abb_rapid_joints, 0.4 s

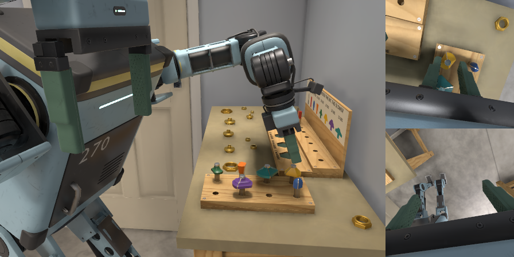R joints 152 59 -80 119 -54 114 -111, 349 -275 301, 1 -1 -100, 0 -100 1, 110. L joints 131 36 -97 113 81 -87 93, 511 151 99, 29 9 -95, 27 -96 -1, 30. Torso joints 386. Base. Camera 547 -522 396, -37 87 -33, 92 38 -4
T_ROB_R: MoveAbsJ [152.1,59.0,-79.8,119.0,-53.9,113.7,-110.8], vmax, fine, tool0;
T_ROB_R: g_MoveTo 110.0;
T_ROB_L: MoveAbsJ [130.6,36.2,-97.2,113.5,81.2,-87.2,92.9], vmax, fine, tool0;
T_ROB_L: g_MoveTo 30.5;
Set_torso [386.0];
Set_base [0.0,0.0,0.0];

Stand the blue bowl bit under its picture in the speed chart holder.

T_ROB_R: MoveAbsJ [152.2,58.9,-79.8,118.9,-53.8,113.7,-110.6], vmax, fine, tool0;
T_ROB_L: MoveAbsJ [127.9,26.7,-98.3,107.5,78.6,-85.5,96.5], vmax, fine, tool0;
Set_base [-0.1,0.1,0.0];
